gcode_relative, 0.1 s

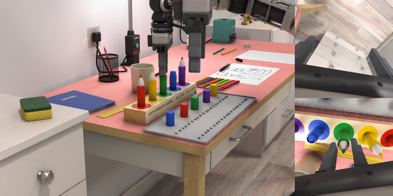R 521 -176 872, -1 0 -100, -1 100 0, 29. L 376 322 1022, 0 0 -100, 0 100 0, 110. Base. Camera 306 1178 1212, 18 -94 -30, -98 -19 -1

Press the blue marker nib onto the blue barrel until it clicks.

T1 G91 G1 X-11.9 Y-0.1 Z1.1
